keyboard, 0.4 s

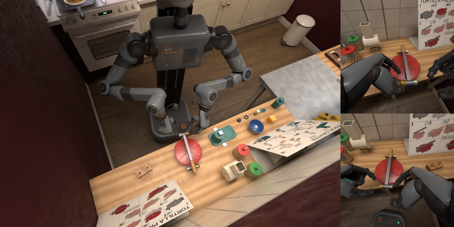R 62 930 388, 48 80 37, -3 43 -90, 18, tips 16 23 123, 26 70 125, 6 44 75, -13 40 66. L 162 956 387, -54 83 -12, -47 -18 86, 18, tips 16 -23 124, 26 -70 125, 6 -43 74, -13 -40 66. Base. Camera 1070, 3 89 45, 100 -4 0

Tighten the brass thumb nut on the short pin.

R> a13 r20 w18 L> r4
